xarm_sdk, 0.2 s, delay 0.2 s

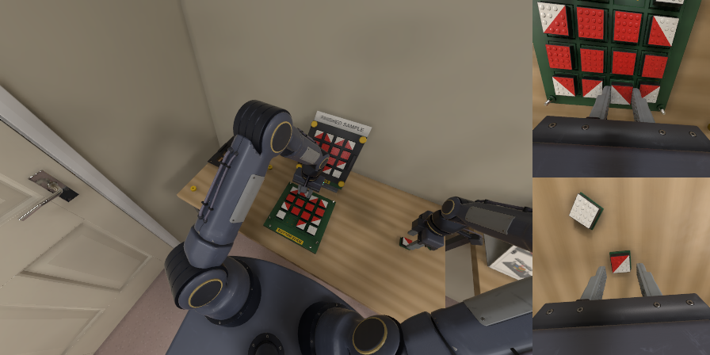R 446 -381 867, 0 0 -100, -99 12 0, 46. L 500 32 865, -1 0 -100, 13 99 0, 31. Base. Camera 42 26 1546, 56 22 -80, 37 -93 0
right.set_servo_cartesian([446.4, -380.6, 867.5, -180.0, 0.0, -96.8])
right.set_gripper_position(357)
left.set_servo_cartesian([500.3, 32.0, 864.9, -179.8, -0.3, 172.2])
left.set_gripper_position(241)
base.move(0.0, 0.0, 0.0)

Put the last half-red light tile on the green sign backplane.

right.set_servo_cartesian([447.0, -382.3, 843.7, -180.0, 0.1, -96.3])
left.set_servo_cartesian([500.2, 31.7, 855.2, -179.8, -0.3, 172.2])
left.set_gripper_position(218)
base.move(0.1, 0.0, 0.0)
